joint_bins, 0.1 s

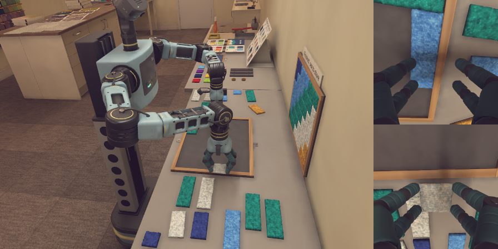R joints 90 69 -97 106 87 -83 38, 454 -324 62, 0 0 -100, 100 -2 0, 43, tips 19 -29 131, 19 30 131, -19 30 131, -19 -29 131. L joints 74 33 -82 111 76 -98 -7, 405 89 57, -1 7 -100, -12 99 7, 52, tips 19 34 131, 19 -34 131, -19 -34 131, -19 34 131. Torso joints 640. Base. Camera 515 -1057 711, -19 82 -53, 98 18 -7

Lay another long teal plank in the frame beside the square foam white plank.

128 126 127 138 126 128 141 64 128 128 128 128 128 128 128 128 128 128 128 128 127 137 132 124 128 130 135 117 128 128 128 128 128 128 128 128 128 128 128 128 128 128 128 128
